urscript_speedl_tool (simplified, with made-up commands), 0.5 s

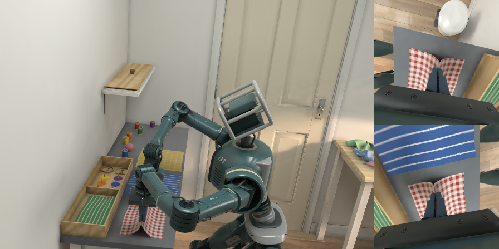R -91 907 1437, 0 100 -1, 100 0 -6, 2. L -101 905 1248, 0 100 0, -100 0 6, 2. Base. Camera 1752, 3 36 93, 100 -9 0

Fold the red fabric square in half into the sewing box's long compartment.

right: speedl(in_tool([-0.002, -0.006, -0.105, 0.03, 0.01, 0.00]), a=5)
right: rq_move(244)
left: speedl(in_tool([0.000, 0.005, -0.103, -0.03, 0.01, -0.01]), a=5)
left: rq_move(245)
set_base([0.000, 0.000, 0.000])
